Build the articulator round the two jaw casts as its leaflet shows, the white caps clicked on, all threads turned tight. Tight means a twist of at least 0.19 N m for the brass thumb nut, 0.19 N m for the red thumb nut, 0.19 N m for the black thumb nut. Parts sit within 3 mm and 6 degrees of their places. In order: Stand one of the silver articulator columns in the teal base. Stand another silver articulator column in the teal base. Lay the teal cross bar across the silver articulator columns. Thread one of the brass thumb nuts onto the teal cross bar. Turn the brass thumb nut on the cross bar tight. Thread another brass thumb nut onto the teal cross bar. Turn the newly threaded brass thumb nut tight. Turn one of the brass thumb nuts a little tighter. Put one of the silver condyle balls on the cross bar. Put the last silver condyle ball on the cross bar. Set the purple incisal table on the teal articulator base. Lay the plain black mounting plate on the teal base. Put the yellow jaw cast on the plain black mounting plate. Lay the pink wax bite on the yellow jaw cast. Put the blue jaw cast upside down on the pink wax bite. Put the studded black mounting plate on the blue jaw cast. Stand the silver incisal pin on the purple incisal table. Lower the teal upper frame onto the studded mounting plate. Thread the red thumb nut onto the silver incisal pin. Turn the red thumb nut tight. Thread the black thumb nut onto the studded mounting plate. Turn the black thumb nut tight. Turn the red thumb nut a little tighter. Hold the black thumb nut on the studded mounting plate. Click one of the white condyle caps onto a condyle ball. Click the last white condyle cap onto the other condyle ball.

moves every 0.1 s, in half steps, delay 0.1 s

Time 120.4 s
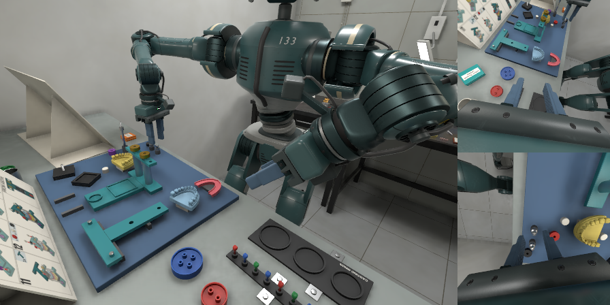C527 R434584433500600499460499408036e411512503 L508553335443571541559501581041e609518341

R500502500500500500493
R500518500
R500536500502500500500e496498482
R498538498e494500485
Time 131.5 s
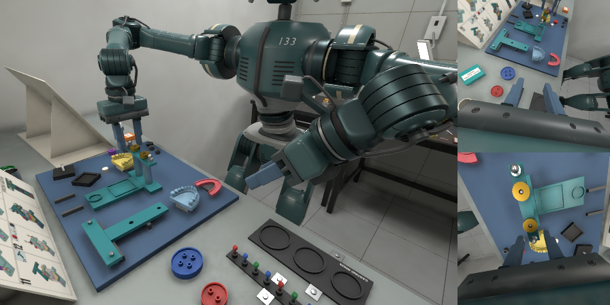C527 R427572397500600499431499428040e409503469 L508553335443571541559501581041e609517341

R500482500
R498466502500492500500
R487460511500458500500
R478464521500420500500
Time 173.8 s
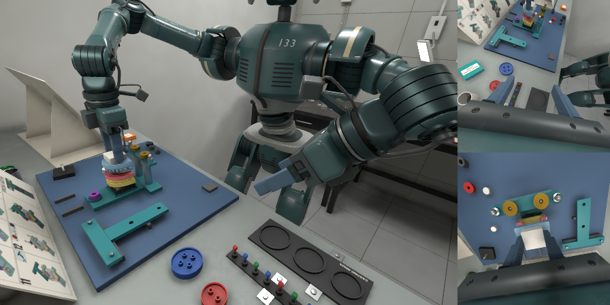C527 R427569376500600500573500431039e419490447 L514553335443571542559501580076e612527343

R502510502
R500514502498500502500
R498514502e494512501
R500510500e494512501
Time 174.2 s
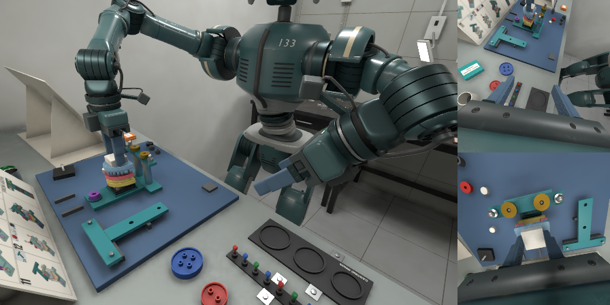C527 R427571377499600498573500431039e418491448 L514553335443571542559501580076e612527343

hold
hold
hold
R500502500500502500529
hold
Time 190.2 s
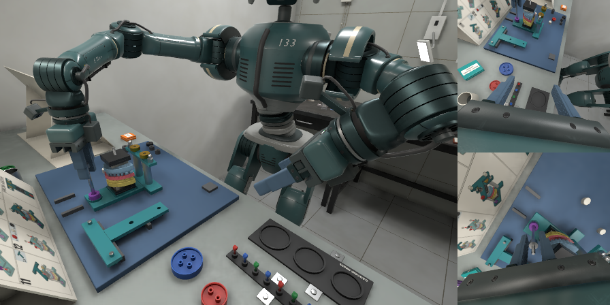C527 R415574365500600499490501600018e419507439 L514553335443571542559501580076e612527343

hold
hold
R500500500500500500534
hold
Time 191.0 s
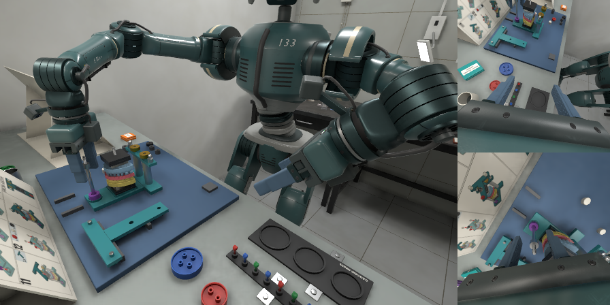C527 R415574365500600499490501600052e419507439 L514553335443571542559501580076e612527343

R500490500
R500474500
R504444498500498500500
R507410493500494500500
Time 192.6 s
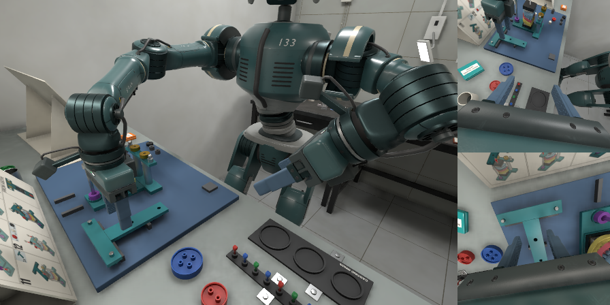C527 R442584340500600500427500569052e443517414 L514553335443571542559501580076e612527343

hold
R500510500
R500528500
R500538500
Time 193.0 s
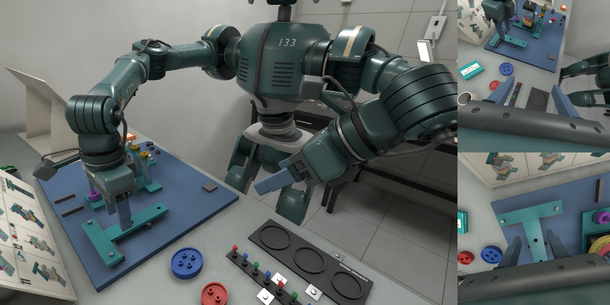C527 R442586340500600499428500569052e443519414 L514553335443571542559501580076e612527343

R500536500
R500522500
hold
hold
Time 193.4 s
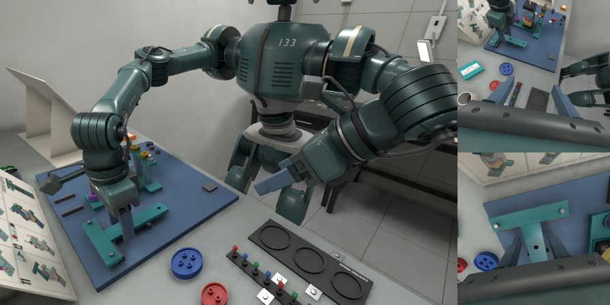C527 R442591340500600499428500569052e444522414 L514553335443571542559501580076e612527343

R500500500
hold
R500500500500500500460
R500500500500500500460
R500500500500500500460
R500500500500500500460
R500500500500500500464
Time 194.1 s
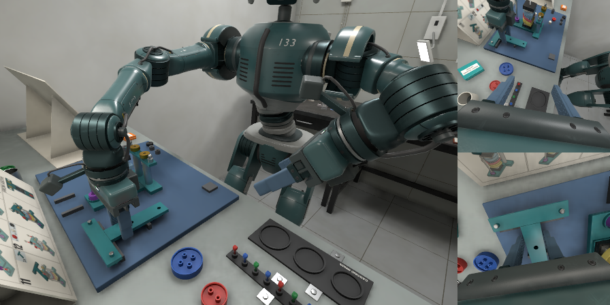C527 R442591340500600499428500569036e444522414 L514553335443571542559501580076e612527343

hold
R500490500
R500472500
R498438502500508500500
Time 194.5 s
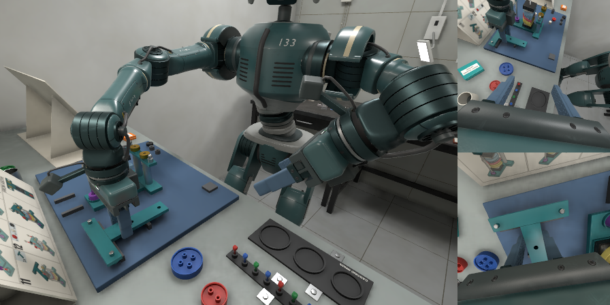C527 R442589340500600500428500569035e443520414 L514553334443571542559500580076e612527343

R497402508500524500500
R492386521500550500500
R488392538500582500500e458424541
R485412548500604498500e455430549
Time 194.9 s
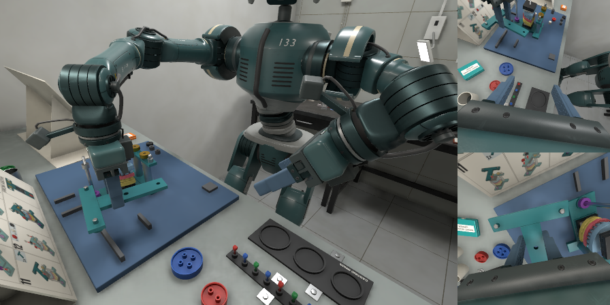C527 R441568344500600499456500590035e436507420 L514553335443571542559501580076e612527343

R484436552500614498500e459442549
R485456550500616498500
R485470550500616500500
R485476550500616500500
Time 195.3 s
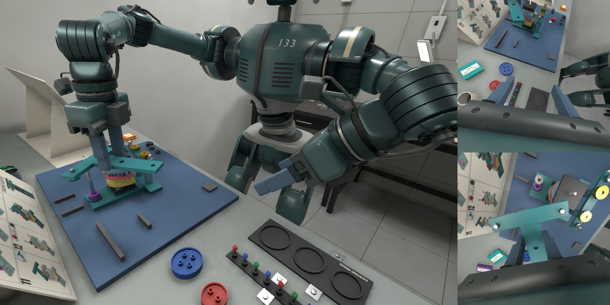C527 R438558355500600499536501593035e428496430 L514553335443571542559500580076e612527343

R484482552500616500500
R485488550500614500500e479468545
R485494550500616498500e481468544
R485498550500616498500e483472544
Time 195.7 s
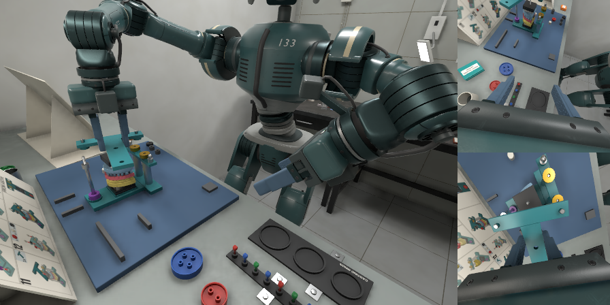C527 R434555366500600499594501535035e423490440 L514553335443571542559501580076e612527343

R483502550500614498500e485476544
R485508550502612500500
R487514550502610500500
R488518540500590500500
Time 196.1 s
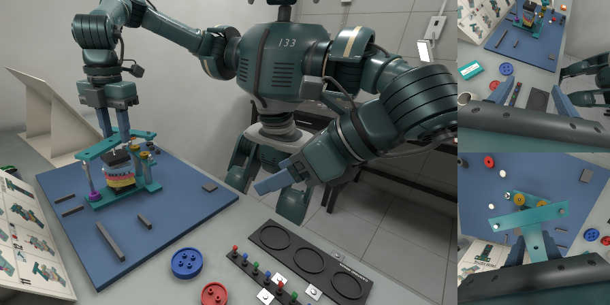C527 R431557376500600499590500456035e420486449 L514553335443571542559500580076e612527343

R491518527500564500500
R496514515500536500500
hold
hold
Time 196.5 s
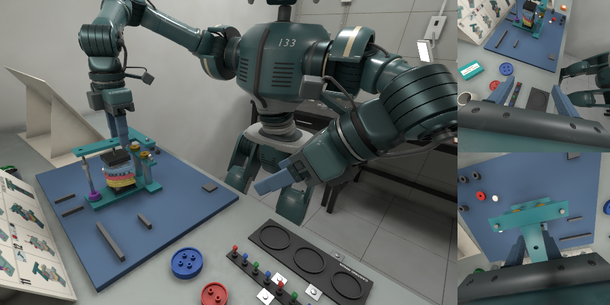C527 R430560380500600499571499430035e419485452 L514553335443571542559501580076e612527343

R500498500
hold
R500502500
R500506500
R500510502
R500512502
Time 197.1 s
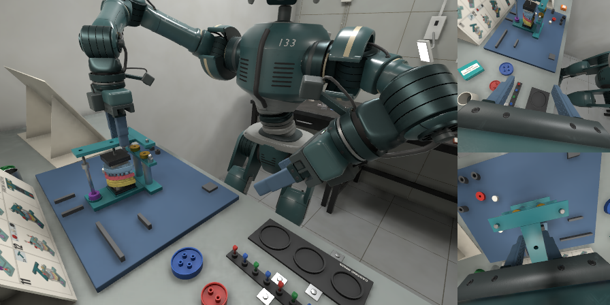C527 R430561380500600499572499430035e419486452 L514553335443571542559501580076e612527343

R500514500
R500518500
R502520500
R500518500
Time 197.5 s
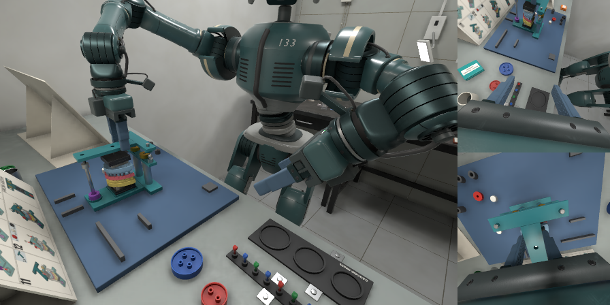C527 R430565380500600499572499430035e418487451 L514553335443571542559501580076e612527343

R500512500
R500506500
hold
hold
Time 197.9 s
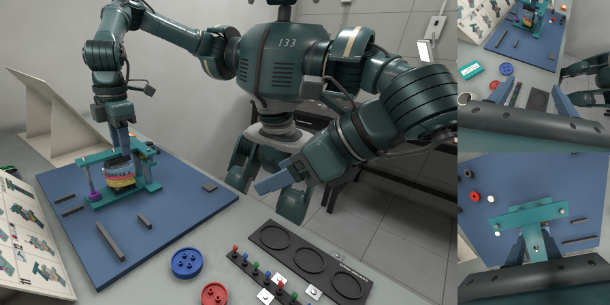C527 R430567380500600499572499430035e418488451 L514553335443571542559501580076e612527343

R500500500502500500512 L500500500500500500460
L500500500500500500460
R500502500500500500500 L500500500500500500461
hold
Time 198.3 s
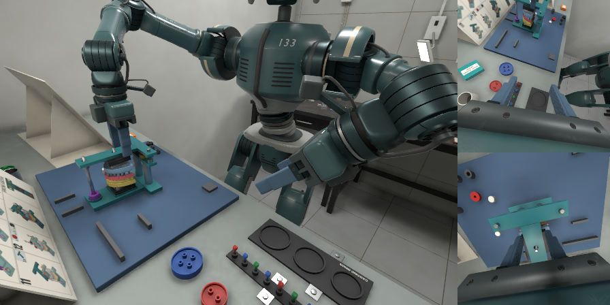C527 R430567380500600500572500430047e418488451 L514553335443571542559501580058e612527343

hold
hold
hold
hold
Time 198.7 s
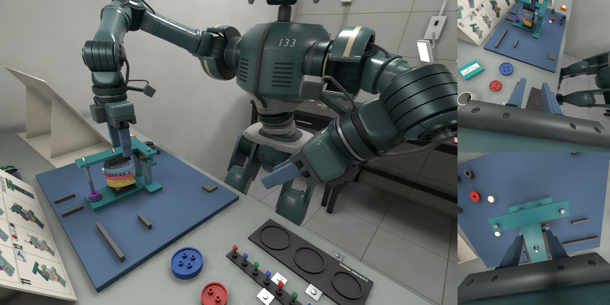C527 R430567380500600499572500430047e418488451 L514553335443571542559501580032e612527343

R500488500 L490500503502500502500
R500470500 L473500509505500506500
R496458519500478500500 L443504516507498511500
R491458549500438500500 L408512526512498517500
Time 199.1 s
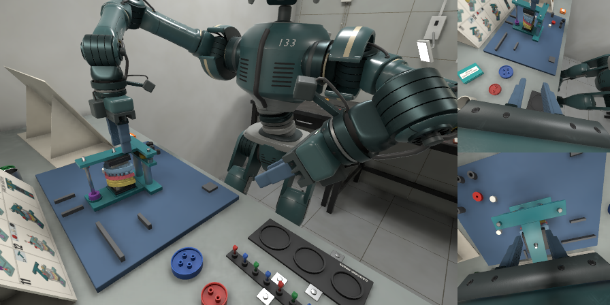C527 R430562382500600499576500434047e418486453 L508553336440567543559500581032e609529342

R486472576500406500500 L381520533515498523500
R484496588500392500500 L367524537517498524500
R484516592500386500500 L365526537517498526500
R484530594502382500500e478534591 L365528537517498526500e403554499
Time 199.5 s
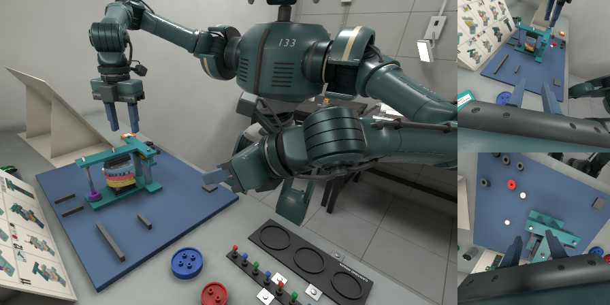C527 R427560399500600499600500503047e412490472 L481558344430550550558500581032e591539339

R484546594502382500500e484540588 L367526537517498526500e398554507
R486560594502384500500e488556590 L367526537517498526500e394558520
R487580586500394500500e491570583 L367528535517498526500e387560533
R490598572500410500500e495572567 L367528535517496526500e380558545
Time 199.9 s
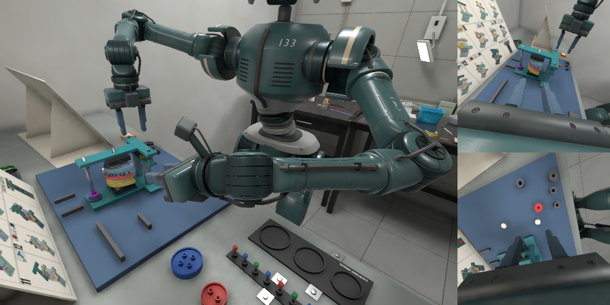C527 R424572418500600499566501575047e409501491 L453564351422530555558500582032e568551343

R492594551502436500500e498560540 L369528533517496526500e378548558
R497570527502466500500 L375528532517498524500
R499542508500488500500 L396522528514498521500
R500518502 L428516520510498515500
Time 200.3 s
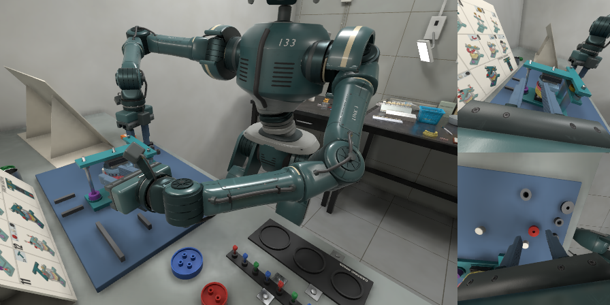C527 R422588425500600499540501592047e409510496 L428569358418509557557500582032e543558356

L461508508505498508500
L484502502
hold
hold
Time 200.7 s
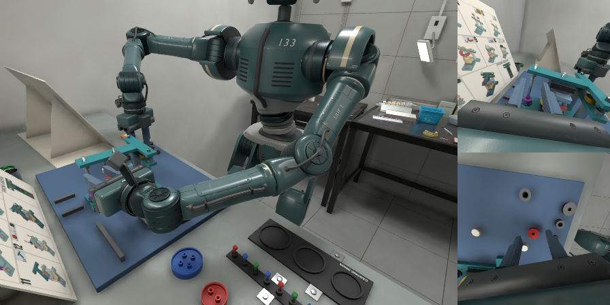C527 R423588425500600499540501592047e409510496 L423570360418505556556500583032e536558360

L500500500
R500508498500500500494 L492502505
R498524498 L481502512500498502500
R498532500 L468502520
R500528500 L457504529
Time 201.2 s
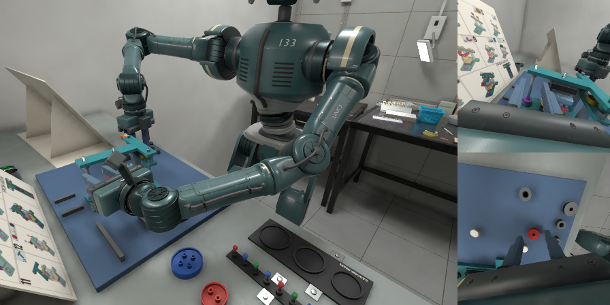C527 R422592425500600499540501592041e408511495 L420570361417504556556500583032e533557362

R500516500 L459502529
R500508500 L470500519
R500502500 L485500508
hold
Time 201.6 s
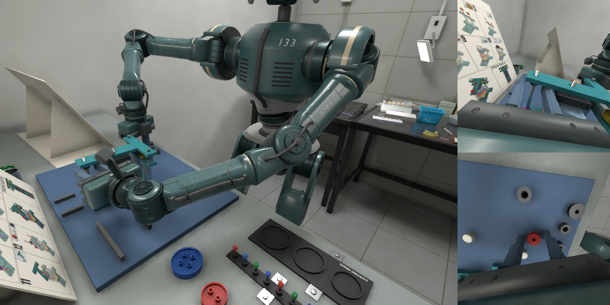C527 R422595425500600499540501592041e408512494 L413571366417504556556500583032e525554367

hold
L500500500
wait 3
L500500498
hold
hold
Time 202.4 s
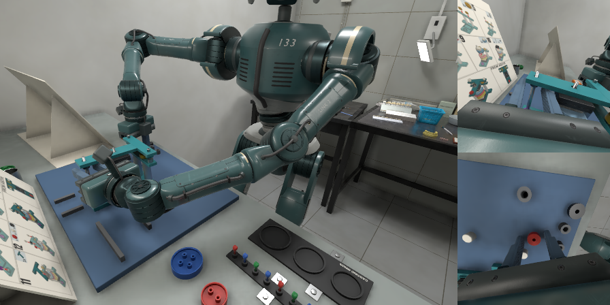C527 R422595425500600499540501592041e408512494 L413571366417504555556500583032e525553367

hold
R500500500500500500460 L500498500500500500468
hold
hold
hold
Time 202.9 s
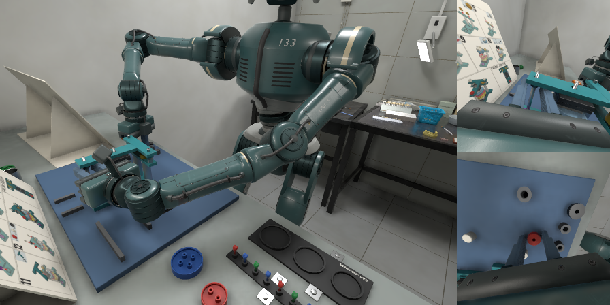C527 R422595425500600499540501592025e408512494 L413571366417504556556500583017e525553367

hold
hold
R500492500
R500476500
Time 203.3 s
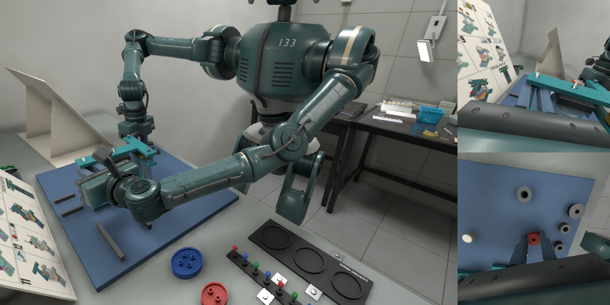C527 R422594425500600499540501592025e408512494 L413571366417504556556500583014e525553367

R500450496500498500500
R499418488500492500500
R497398474500480500500e503464492
R493392453500462500500
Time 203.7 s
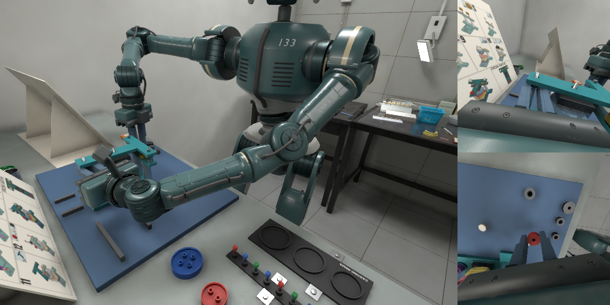C527 R422579423500600499534501594025e409507495 L413571366417504555556500583014e525553367

R490402429502442500500
R488418409502426500500
R488436393500412500500
R487452383500404500500e510472390
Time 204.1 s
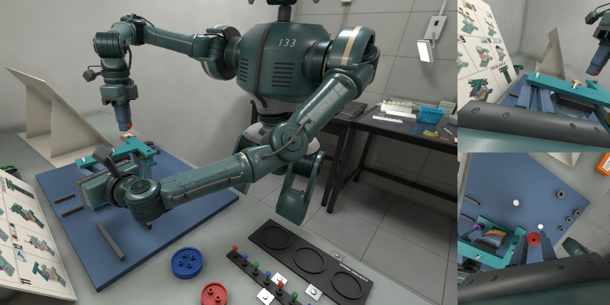C527 R420560405500600500483500599025e409499479 L413571366417504555556500583014e525554367

R485468379498400500500e518482385
R484482375498398500500e523498385
R485496379498398500500e530510386
R485508385498402502500
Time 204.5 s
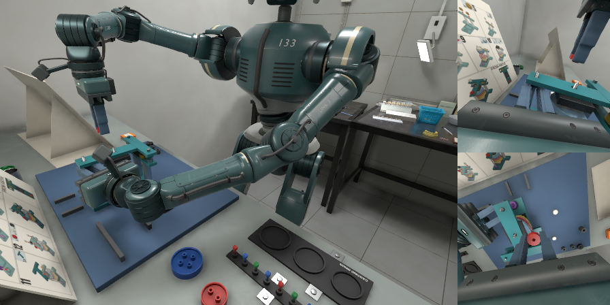C527 R417555379501600500422501562025e414498454 L413571366417504555556500583014e525553367

R488516407498422502500
R491522441498450502500
R493518471498474502500
R495510490
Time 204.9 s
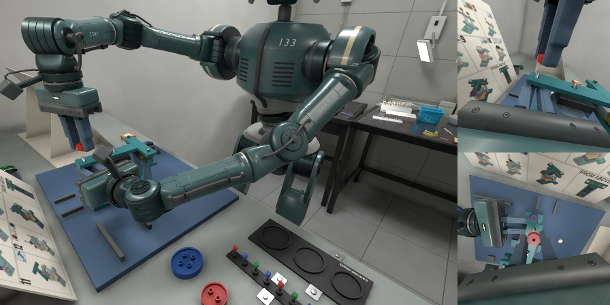C527 R416559365500600500403500526025e419502440 L413571366417504555556500583014e525553367

R498504498500498500500
hold
hold
R498506502
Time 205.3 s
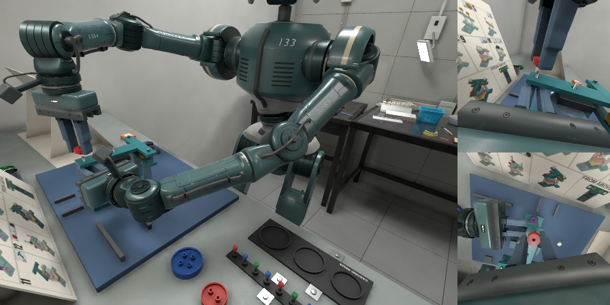C527 R415559364500600499403500525025e419502440 L413571366417504555556500583014e525553367

R498512502
R498514502
R500512500
R500512500
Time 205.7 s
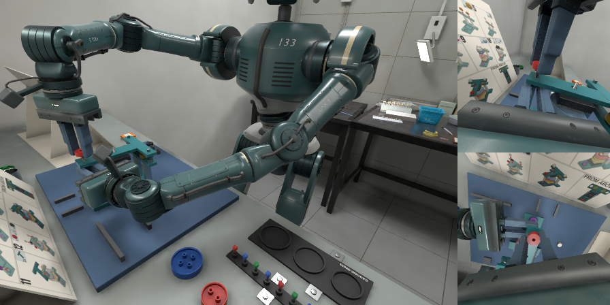C527 R415561365500600499403500525025e419503440 L413571366417504555556500583014e525553367

R500514500
hold
hold
hold
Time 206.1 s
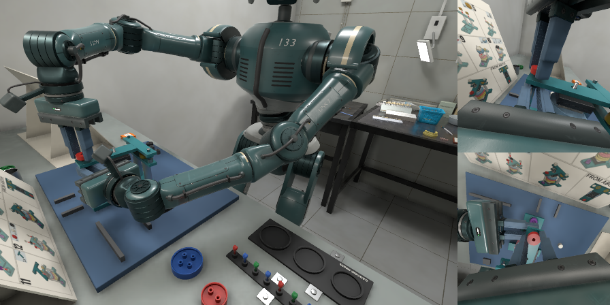C527 R415563365500600499403500525025e419504440 L413571366417504556556500583014e525553367

R498502500500546500500
R498502500500594500500
R498502502500616500500e502488500
R498502502500616500500
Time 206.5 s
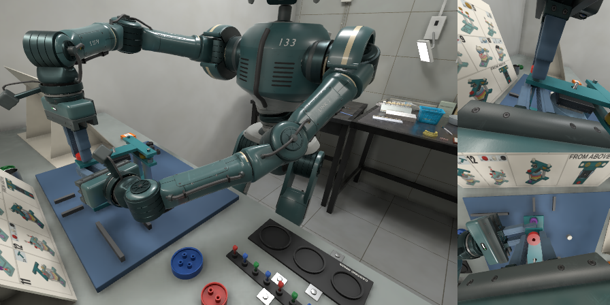C527 R415563365501600499429501571025e419503440 L413571366417504556556500583014e525553367

R500502502500616500500
R500502500502616500500
R500502500502616500500
R500502502502616502500
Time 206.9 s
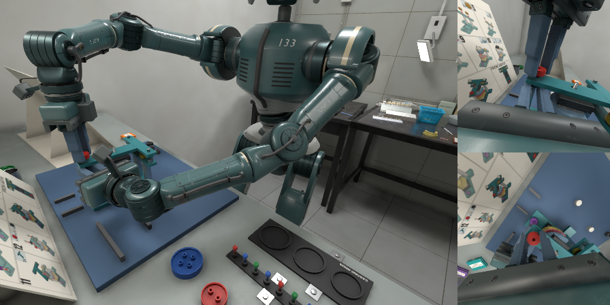C527 R415563365501600499505501600025e420502440 L413571366417504556556500583014e525553367

R500502502502616500500e506484497
R500502502502616500500
R500502502502616500500
R500502502500614500500
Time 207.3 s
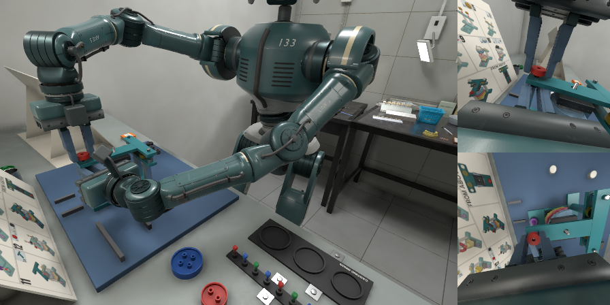C527 R415563365500600499578500563025e420499439 L413571366417504556556500583014e525553367

R500502502500616500500
R500502500502616500500
R500502500502616500500e509486493
R500502500502616500500
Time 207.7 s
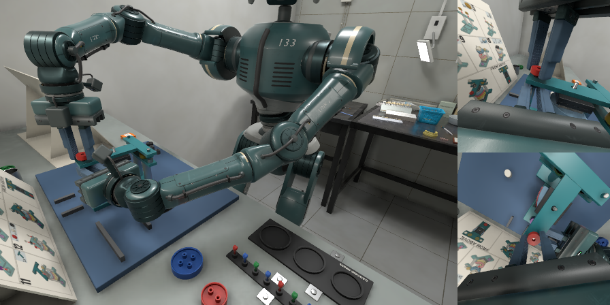C527 R415563365500600499599499484025e421497439 L413571366417504556556500583014e525553367

R500502500500616500500
R500502500500616500500
R500502500500616500500
R500502500502616500500
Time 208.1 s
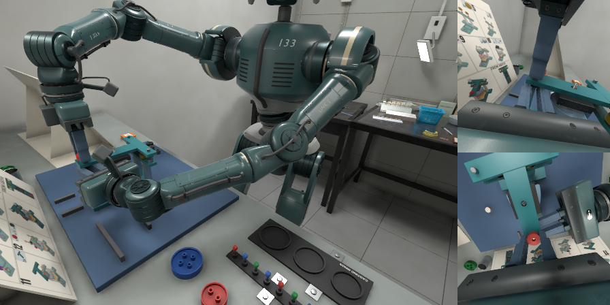C527 R415563365501600499553499416025e423494439 L413571366417504556556500583014e525554367

R500502500502616500500
R498502500502616500500
R498502500502616500500e498506500
R498502500502616500500
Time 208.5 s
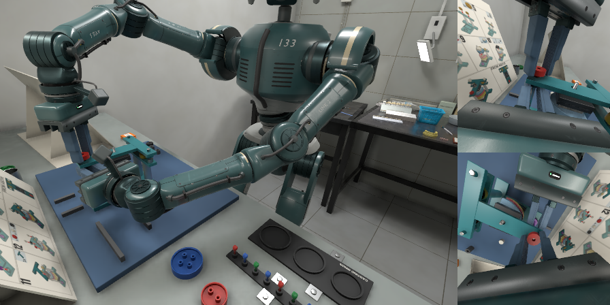C527 R415563364501600499473499404025e423493438 L413571366417504556556500583014e525553367

R498502502502616500500
R500502502502616500500
R500502500502616502500
R500502500502608500500
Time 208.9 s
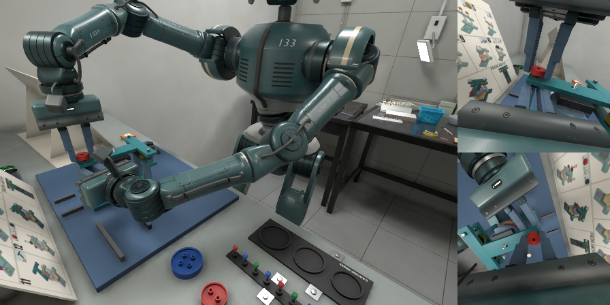C527 R415563365500600499410500456025e424491437 L413571366417504556556500583014e525553367

R498502500500570500500
hold
hold
hold
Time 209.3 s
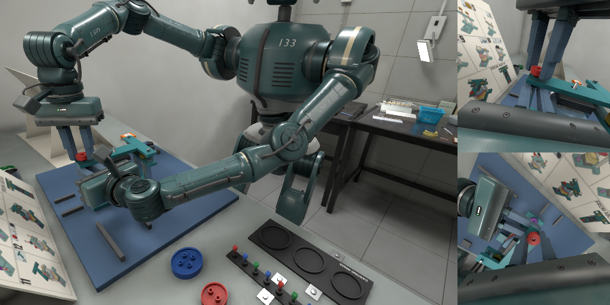C527 R415563365500600499401500486024e425490437 L413571366417505556556500583014e525553367

R500502500500500500510 L500500498500500500500
hold
hold
hold
R500498500500474500500
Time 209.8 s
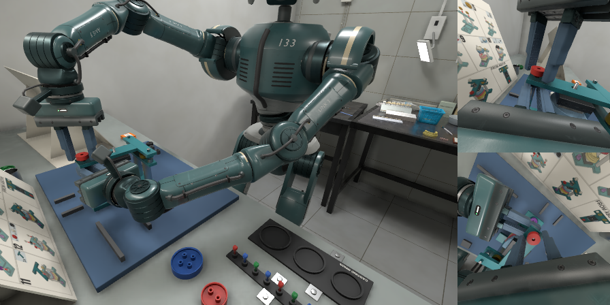C527 R415564365501600499401500486034e425491437 L413571366417504556556500583014e525553367

R500498500500430500500
R500500500500396500500
R500502500500386500500
R500502500500384500500
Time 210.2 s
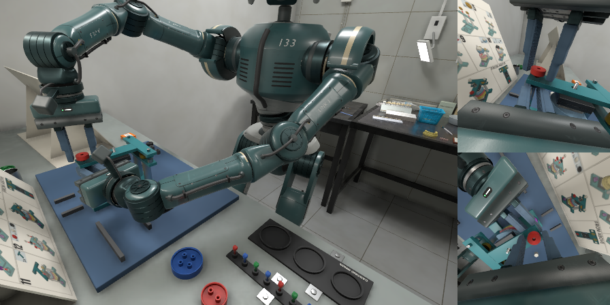C527 R415563365501600499422500437034e423493438 L413571366417504556556500583014e525553367

R500500500500384500500
R500500498500384500500
R498500500500386500500
R500500500498384500500
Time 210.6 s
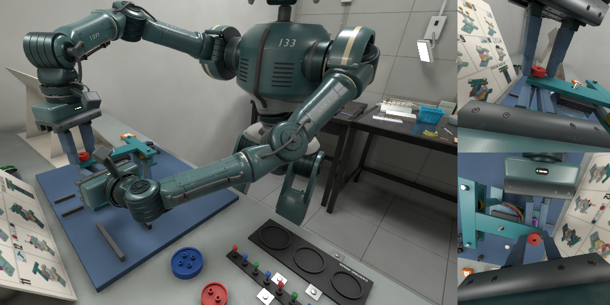C527 R415564365501600500495500400034e422497439 L413571366417504556556500583014e525553367

R500500500498384500500
R500500500500384500500e498506500
R500500500500384500500
R500500498500384500500
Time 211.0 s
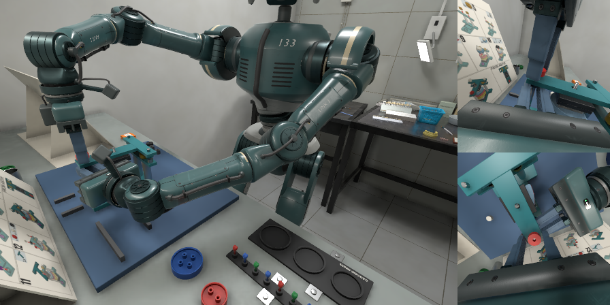C527 R415564365500600500571499429034e421498439 L413571366417505556556500583014e525553367

R500500500500384500500
R500500500500384500500
R500500500500384500500
R500502500500384500500
